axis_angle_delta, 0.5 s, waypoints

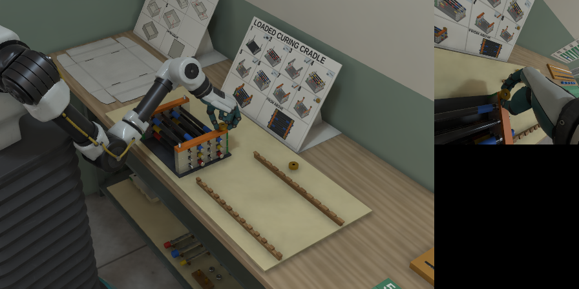R 530 -319 121, 1 1 -100, 68 -73 0, 20, tips 10 28 123, 24 63 125, 8 65 125, -10 42 56, -22 42 51. Base. Camera -617 -1262 1138, 62 52 -59, 64 -77 0

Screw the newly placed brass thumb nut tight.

position: -0.1 -0.1 0.0; rotation: 0.00 0.00 -1.00 16.7; gripper: 0.5; thumb: 1.5 3.8 -1.9; index: -0.4 -2.1 -0.9; middle: -0.3 -2.0 -1.0; ring: 0.0 0.0 0.0; little: 0.1 0.0 0.0
base: 0.0 0.0 0.0
